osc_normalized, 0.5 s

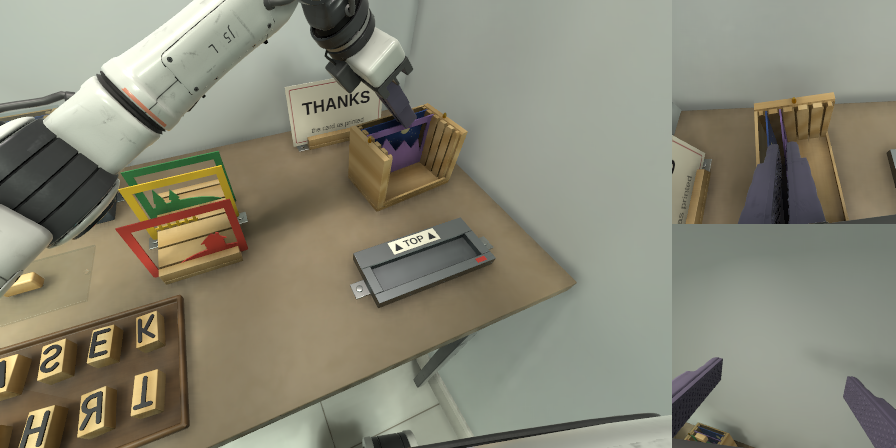R 603 -60 609, 67 64 -37, 53 -77 -36, 128. L 573 -178 124, 22 -59 -78, -94 -35 0, 7. Camera 146 -10 386, 63 -8 -77, -13 -99 0

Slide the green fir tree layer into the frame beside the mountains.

[0.000, 0.000, 0.000, 0.000, 0.000, 0.000, -1.00, -0.074, 0.546, 0.204, -0.027, 0.022, -0.047, 0.62]
